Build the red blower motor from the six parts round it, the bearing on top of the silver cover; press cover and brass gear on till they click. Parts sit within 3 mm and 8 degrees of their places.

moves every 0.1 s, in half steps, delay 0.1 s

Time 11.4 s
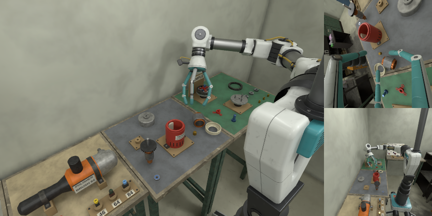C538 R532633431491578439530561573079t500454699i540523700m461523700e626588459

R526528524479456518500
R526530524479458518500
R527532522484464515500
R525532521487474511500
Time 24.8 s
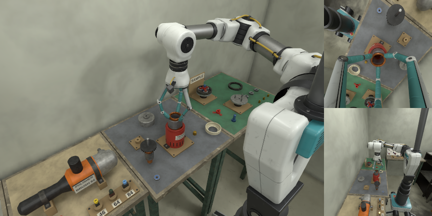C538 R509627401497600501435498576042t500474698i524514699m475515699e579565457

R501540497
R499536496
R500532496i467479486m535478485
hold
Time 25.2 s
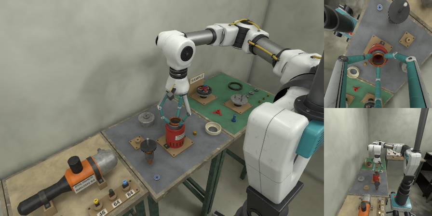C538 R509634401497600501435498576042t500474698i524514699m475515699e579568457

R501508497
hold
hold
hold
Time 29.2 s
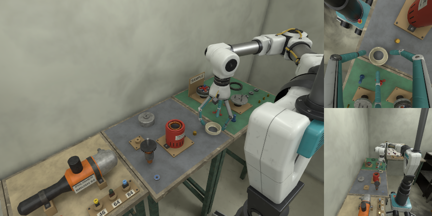C538 R554654419500600500442500582085t500451700i542524699m458524699e632580459

R499542498
R499524498
hold
hold
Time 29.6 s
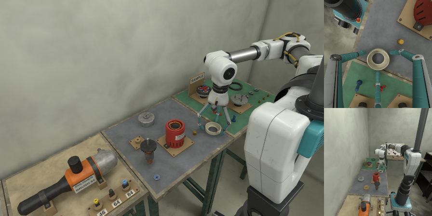C538 R554660419500600500442500582085t500451700i542524699m458524699e632583459

Rt500503500i497499500m503499500
Rt500508500i493496500m507496500
Rt500506500i495498500m505497500
Rt500505499i493496499m507496499
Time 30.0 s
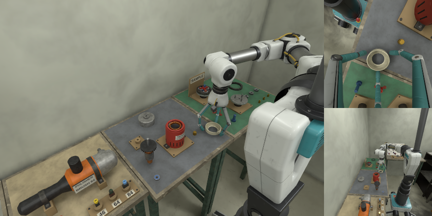C538 R554660419500600500442500582074t500457700i538522699m462522699e632583459

Rt500502500i499499500m502499500
Rt500505500i496498500m504498500
Rt500506499i493496499m507496499
R499500498t500511498i484491497m515491497
Rt500516497i478487495m522487495
Rt500516497m522487495
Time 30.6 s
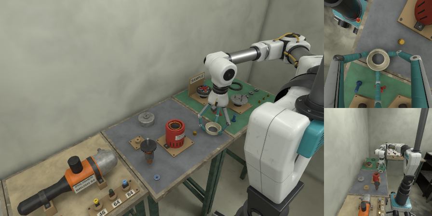C538 R554661419500600500442500582066t500461699i534520699m466520699e632583459

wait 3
R499484496
R498466494
R488438492
R478414487e478460508
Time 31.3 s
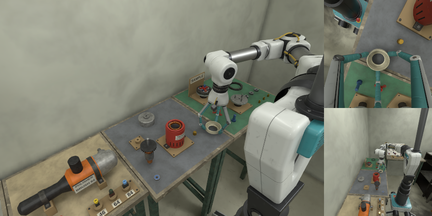C538 R554657419500600500442500582066t500461699i534520699m466520699e632581459

R454400481
R436400473
R416406463
R403418457
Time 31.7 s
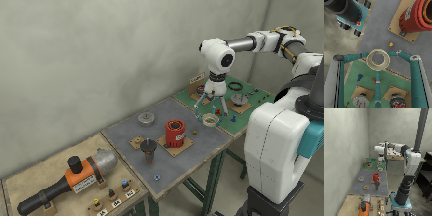C538 R545642416500600500442500582066t500462699i534520699m466520699e620574461

R394428452
R387438450e371464497
R385448449i478489495m522488495e370468489
R383456450e373470481
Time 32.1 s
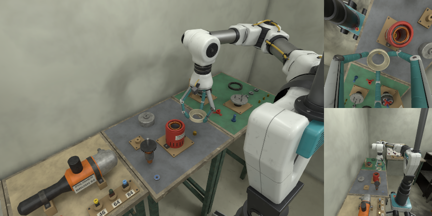C538 R529632409501600500442500582066t500462699i534520699m466520699e598568461

R387470450e382476476
R398482455e399486476
R423500465
R450514476
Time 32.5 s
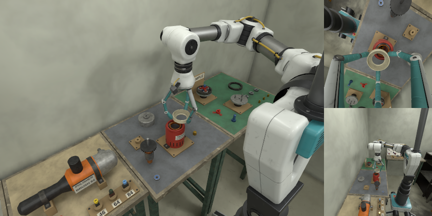C538 R513629402501600500442501582066t500462699i534521699m466520699e580565457

R474516486
hold
hold
R499500498501500502500
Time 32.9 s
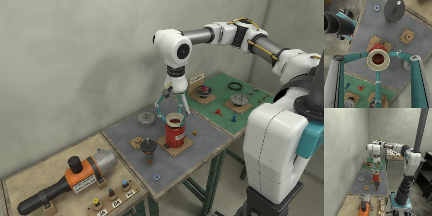C538 R509631401501600500442500582066t500462699i534521699m466520699e577566456

hold
hold
R501508497
R501518497m523489495
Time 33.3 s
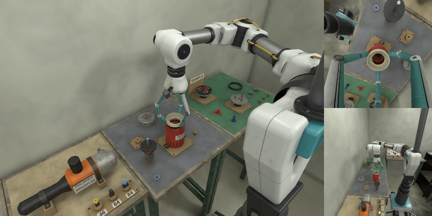C538 R509631401500600500442500582066t500462699i534521699m466520699e578567456

R501526497
R501526497
R499520496
hold
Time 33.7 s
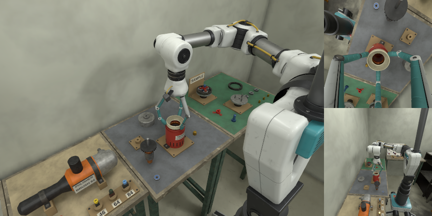C538 R509635401500600500442500582066t500462699i534520699m466521699e578569457

hold
R499500498
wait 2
Rt500507499i489494498m511494498
Rt500501500i500500501m500500501
Rt500499500i501501500m499501500
Rt500499500i501501500m499501500
Rt500498500i501501500m499501500
Rt500498500i502501500m498501500
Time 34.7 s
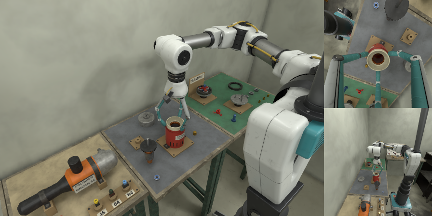C538 R509636401500600500442500582073t500458699i537522699m463522699e578569457

Rt500497500i503502500m497502500
Rt500497500i502501500m498501500
hold
Rm499500500
R500484496
R500460496
R492440490
